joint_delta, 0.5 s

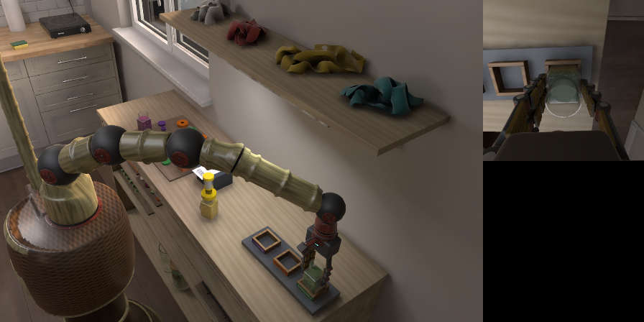R joints 51 60 10 41 0 68 -51, 547 -642 100, 0 0 -100, 0 -100 0, 55. Torso joints 272. Base. Camera -130 -1107 1112, 50 63 -60, 79 -61 2

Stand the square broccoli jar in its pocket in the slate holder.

R500501500499500501500513 B500500500
